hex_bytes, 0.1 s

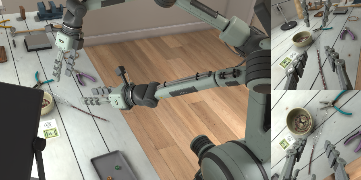R -211 666 978, -21 97 -10, 50 19 84, 50. L -102 693 893, -79 42 45, 50 0 87, 50. Camera 781, 4 59 80, 100 -7 0

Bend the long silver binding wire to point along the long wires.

done
